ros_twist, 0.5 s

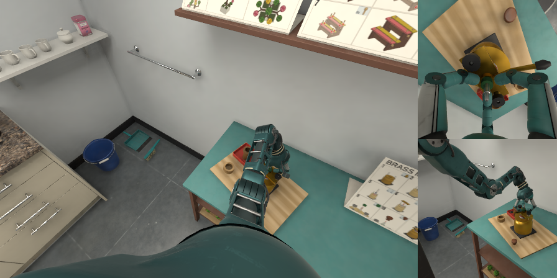R 580 -90 173, 0 0 -100, 0 100 0, 31, tips 0 -24 136, 20 12 136, -20 12 136. Base. Camera 101 27 918, 58 22 -78, 35 -93 0

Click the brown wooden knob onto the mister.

twist: {linear: {x: -0.058, y: 0.025, z: 0.088}, angular: {x: 0.00, y: 0.00, z: 0.24}}
gripper: {position: 0.050}
thumb: {thumb_x: 0.000, thumb_y: -0.018, thumb_z: 0.004}
index: {index_x: 0.017, index_y: 0.009, index_z: 0.004}
middle: {middle_x: -0.016, middle_y: 0.010, middle_z: 0.004}
cmd_vel: {linear: {x: 0.000, y: 0.000}, angular: {z: 0.000}}
